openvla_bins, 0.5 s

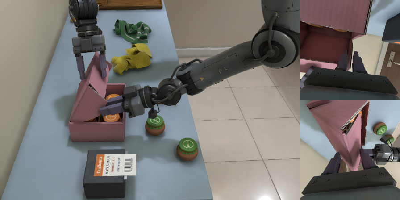R -183 -82 973, 9 97 21, 100 -9 -3, 60. L -141 26 937, -96 24 15, 4 63 -77, 20. Base. Camera 754, 1 -77 -63

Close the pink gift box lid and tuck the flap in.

137 135 134 127 112 147 162 164 131 82 128 172 119 54 128 128 128
